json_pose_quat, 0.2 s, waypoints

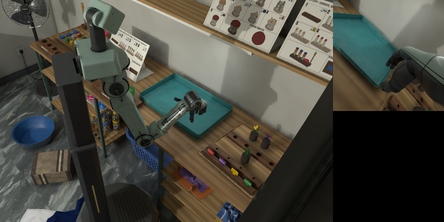R 540 40 186, 0 0 -100, 79 62 0, 60, tips 20 17 149, 30 96 150, 8 96 150, -14 48 79. Base. Camera -116 -1086 1400, 28 68 -68, 93 -36 3
{"arm": {"position": [0.540, 0.040, 0.186], "rotation": [0.002, -0.437, -0.899, -0.002], "gripper": 0.060, "thumb": [0.020, 0.017, 0.149], "index": [0.030, 0.096, 0.150], "middle": [0.008, 0.096, 0.150], "ring": [-0.014, 0.048, 0.079]}, "base": [0.000, 0.000, 0.000]}

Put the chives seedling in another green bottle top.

{"arm": {"position": [0.567, -0.006, 0.184], "rotation": [0.001, -0.440, -0.898, -0.001]}}
